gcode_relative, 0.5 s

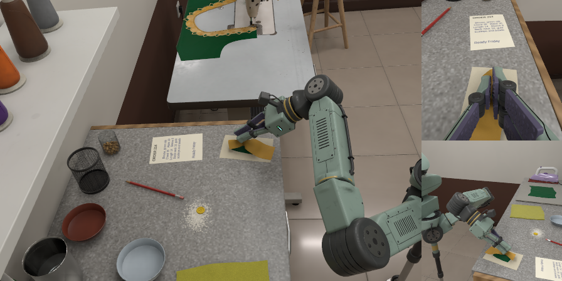R 688 -152 919, 80 -7 -60, -7 -100 2, 2. Camera 642 622 1679, 12 -70 -70, -99 -6 -11

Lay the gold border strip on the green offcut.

G91 G1 X17.1 Y-2.3 Z-11.7 A-0.1 B-0.2 C0.1 S25.6
